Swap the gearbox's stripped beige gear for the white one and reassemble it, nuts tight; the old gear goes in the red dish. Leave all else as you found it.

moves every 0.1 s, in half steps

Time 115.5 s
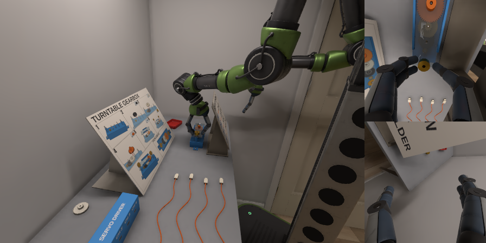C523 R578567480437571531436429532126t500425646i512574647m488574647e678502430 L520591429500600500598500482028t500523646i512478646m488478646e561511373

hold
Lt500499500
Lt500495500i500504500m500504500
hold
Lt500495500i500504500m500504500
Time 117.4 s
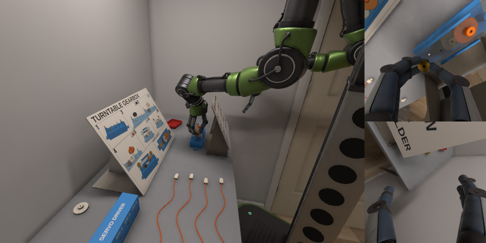C523 R578567480437571531437429532126t500425646i512574647m488574647e678502430 L520591429500600499582501557014t500515645i512484646m488485646e568512366

L498498500502380500500
L498498500502382500500
L498498500500382502500
L498498498500382502500
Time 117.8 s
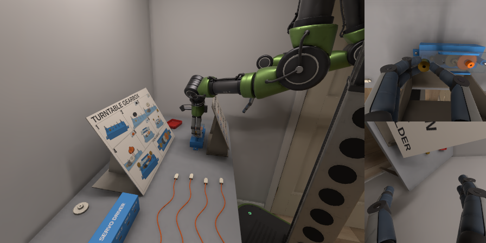C523 R578567480437571531437429532126t500425646i512574647m488574647e678502430 L519591429501600499526501597014t500516645i512484646m488485646e577511359

L499498496500384502500
L498498498502404502500
L498498498504442503500
hold
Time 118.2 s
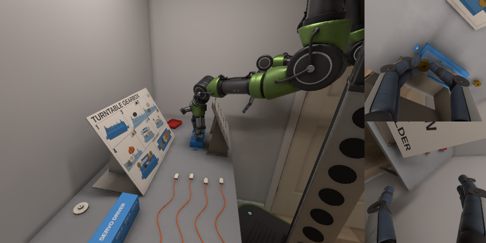C523 R578567480437571531437429532126t500425646i512574647m488574647e678502430 L519591429501600500468500595014t500515645i512484646m488485646e581510353

hold
L500498498
hold
Lt500494498i500504499m500504499
L500498498500504500500t500501500i500501500m500501500
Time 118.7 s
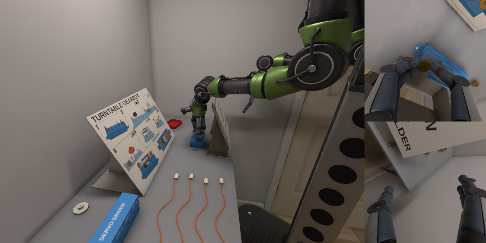C523 R578567480437571531437429532126t500425646i512574647m488574647e678502430 L519591429501600500467500594015t500516645i512484646m488484646e581510353

L501498496498526500500t500502500i500499500m500499500
L503498496498562500500t500503500i500497500m500497500
L502498498500596500500t500503500i500496500m500495500
L502500500502620500500t500504500i500495500m500494500
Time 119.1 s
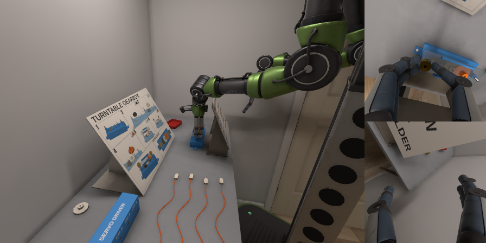C523 R578567480437571531437429531126t500425646i512574647m488574647e678502430 L519591429500600499503501600023t500521645i512481646m488481646e580510355

L502500500502632500500t500504500
L502498500502638500500t500503500
L502498500500640498500t500501500
L502498498498640498500
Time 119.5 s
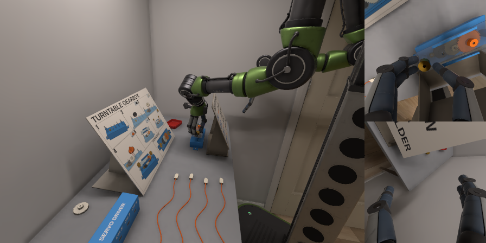C523 R578567480437571531437429531126t500425646i512574647m488574647e678502430 L519591429499600500567501574029t500524645i512478646m488478646e572512363

L502498498498640498500
L501498496498640500500
L501498496498630500500
L501498496498590500500
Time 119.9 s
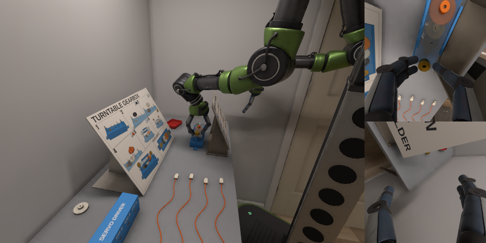C523 R578567480437571531436429532126t500425646i512574647m488574647e678502430 L520591429499600501600501502029t500524645i512478646m488478646e563511371

hold
L502498498498514500500
hold
hold
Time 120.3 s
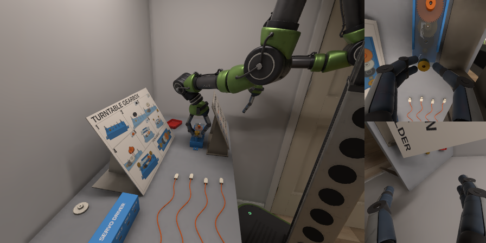C523 R578567480437571531437429532126t500425646i512574647m488574647e678502430 L520591429500600500598500482029t500524645i512478646m488478646e561511373

Lt500495500i500504500m500505500
Li500509500
Lt500495500i500504500
Lt500495500i500499500m500505500
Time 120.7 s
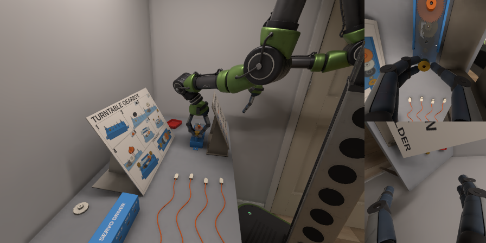C523 R578567480437571531436429532126t500425646i512574647m488574647e678502430 L520591429500600500598500482020t500519645i512482647m488482647e561511373

Lt500495500i500498500m500505500
Lt500499500i500501500m500501500
Lt500495498i500506499m500504498
Lt500491495i500510497m500508496
L500500498500492500500t500488495i500511497m500510496
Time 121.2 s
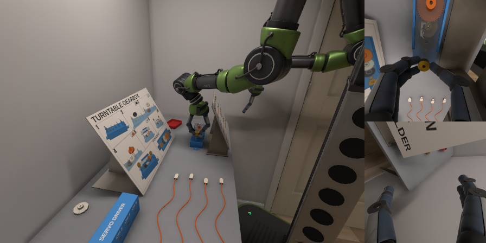C523 R578567480437571531437429532126t500425646i512574647m488574647e678502430 L520591429500600500598500482016t500516645i512482646m488484646e561511373

L500500500500458500500t500493497i500507498m500506498
L500498500500422500500
L500498500500394500500i500506498
L500498500500384500500
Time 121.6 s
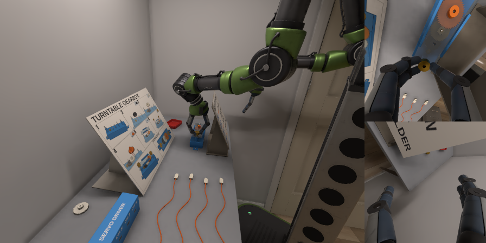C523 R578567480437571531437429532126t500425646i512574647m488574647e678502430 L520591429500600499597501526016t500516645i512483646m488484646e564511370

L500498500502382500500t500492497
L500500500502380500500t500491497i500507498m500506498
L500500500502380500500t500489496i500508498m500507498
L500498500502380500500i500508497m500508497
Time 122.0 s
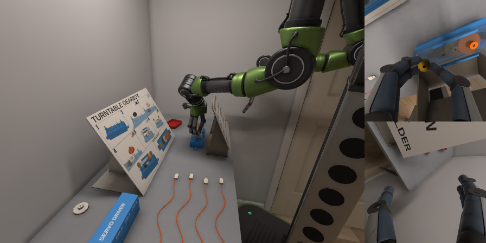C523 R578567480437571531437429532126t500425646i512574647m488574647e678502430 L519591429501600499557501582015t500516645i512483646m488485646e572512363

L498498500502382500500
L498498498502382502500
L498500498500384502500
L498498498500392502500
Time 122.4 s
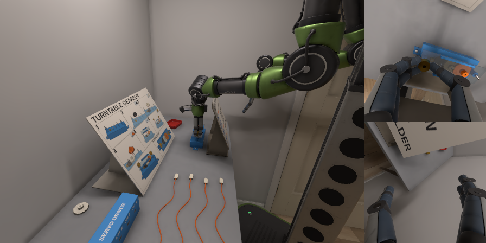C523 R578567480437571531437429532126t500425646i512574647m488574647e678502430 L519591429501600499491501600015t500516645i512484646m488485646e579511356

L498498498502424502500
hold
L500498498
Lt500490496i500507498m500506498
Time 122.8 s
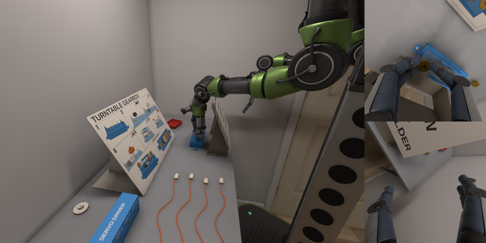C523 R578567480437571531437429532126t500425646i512574647m488574647e678502430 L519591429501600500467500594015t500516645i512484646m488485646e581510353

Lt500489496i500508498m500507498
Lt500492497i500506498m500505498
L500498498500502500500t500497499i500502499m500502499
L500500498500512500500t500501500i500499500m500499500
L500500498500542500500t500502500i500498500m500498500
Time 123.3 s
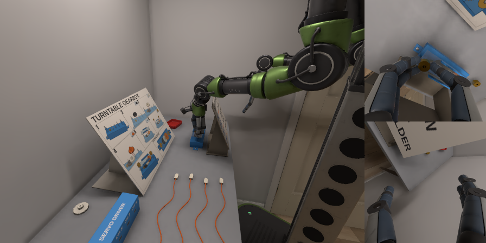C523 R578567480437571531437429532126t500425646i512574647m488574647e678502430 L519591429501600500469500595017t500517645i512483646m488484646e581510353

L502500498500578500500t500503500i500497500m500497500
L502500498500610500500t500503500i500496500m500496500
L504498501500628500500t500503500i500498500
L502498500502636500500i500499500
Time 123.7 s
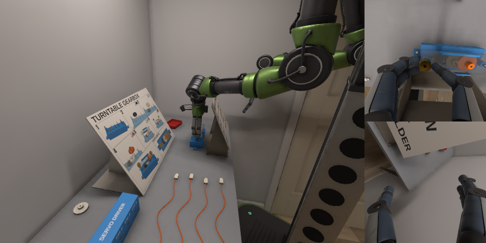C523 R578567480437571531437429531126t500425646i512574647m488574647e678502430 L519591429500600499532501595025t500522645i512479646m488480646e578511358

L502498500500640498500
L502498500500640498500t500501500i500499500m500499500
L500498498498640498500m500498500
L501498496498640498500t500501500
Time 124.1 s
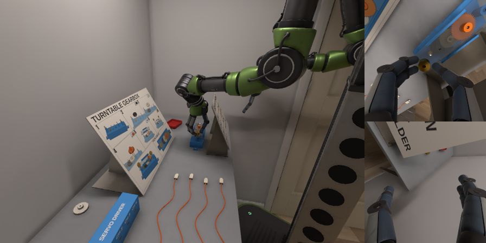C523 R578567480437571531437429532126t500425646i512574647m488574647e678502430 L520591429499600500586501550026t500523645i512479646m488479646e568512366

L501498496498640500500i500499500
L503498496498612498500
L502498498498568500500
hold
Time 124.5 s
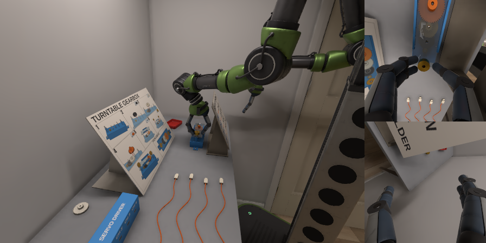C523 R578567480437571531436429532126t500425646i512574647m488574647e678502430 L520591429500600500599500483028t500523645i512478646m488478646e561511373

hold
hold
hold
L500500498t500496500i500504500m500508500
Lm500509500
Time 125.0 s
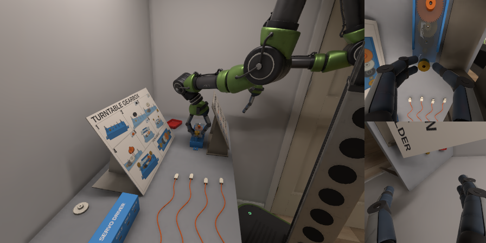C523 R578567480437571531437429532126t500425646i512574647m488574647e678502430 L520591429500600500598500482027t500523645i512478646m488479646e561511373

Lt500496500i500504500m500504500
Lt500496500i500505500m500499500
Lt500496500
Lt500501500i500505500
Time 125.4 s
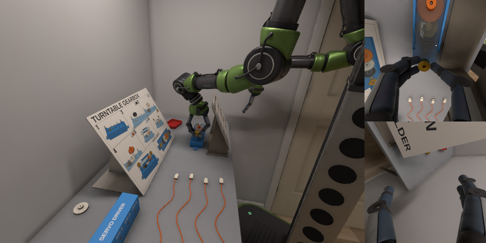C523 R578567480437571531437429532126t500425646i512574647m488574647e678502430 L520591429500600500598500482019t500518645i512483647m488481647e561511373

Lt500498499i500502499m500503499
Lt500493497i500506497m500507498
Lt500489496i500508497m500509497
Lt500492497i500506497m500507498
L502498498500476500500i500506498
L502498500500438500500t500493498
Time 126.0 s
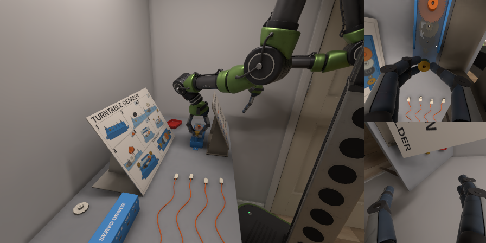C523 R578567480437571531436429532126t500425646i512574647m488574647e678502430 L520591429500600500599500484016t500517644i512484646m488483646e561511373

L500498500500404500500
L500498500500388500500i500506498
L500498500502382500500
L500498500502382500500t500491497i500506498m500507498
